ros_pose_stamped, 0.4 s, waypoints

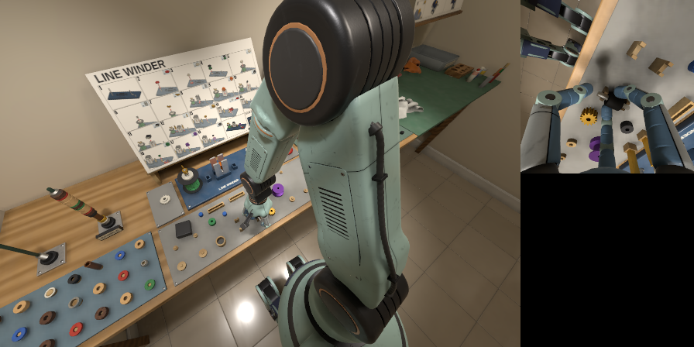R 279 26 16, 0 0 -100, 100 1 0, 33, tips 0 -32 147, 18 10 148, -19 10 148. Base. Camera 37 171 669, 50 -32 -80, -53 -85 0
pose: {position: {x: 0.2786, y: 0.0264, z: 0.0157}, orientation: {x: -0.705, y: -0.709, z: -0.001, w: 0.001}}
gripper: {position: 0.0333}
thumb: {thumb_x: 0.0000, thumb_y: -0.0323, thumb_z: 0.1466}
index: {index_x: 0.0181, index_y: 0.0100, index_z: 0.1476}
middle: {middle_x: -0.0186, middle_y: 0.0098, middle_z: 0.1478}
base: {forward: 0.0000, left: 0.0000, turn_left: 0.000}

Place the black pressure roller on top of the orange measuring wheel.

pose: {position: {x: 0.2785, y: 0.0264, z: 0.0176}, orientation: {x: -0.705, y: -0.709, z: -0.001, w: 0.001}}
gripper: {position: 0.0163}
thumb: {thumb_x: 0.0000, thumb_y: -0.0324, thumb_z: 0.1466}
index: {index_x: 0.0088, index_y: 0.0068, index_z: 0.1435}
middle: {middle_x: -0.0081, middle_y: 0.0074, middle_z: 0.1435}
base: {forward: -0.0001, left: 0.0004, turn_left: 0.000}
